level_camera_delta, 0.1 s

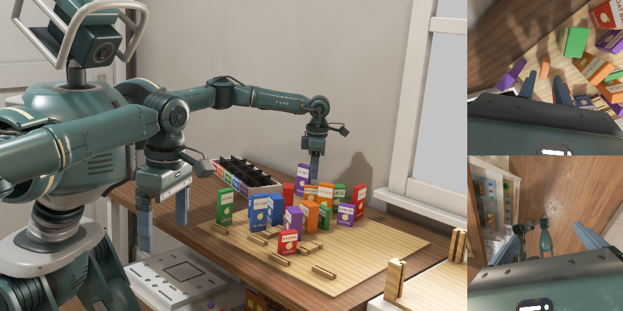R -101 404 866, 0 100 0, -39 0 -92, 110. L 271 532 1603, 1 100 0, -9 0 -100, 35. Base. Camera 647, 1 29 96, 100 -4 0

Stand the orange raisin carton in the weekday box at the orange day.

R500500500 L500512500500500500500 B500500500
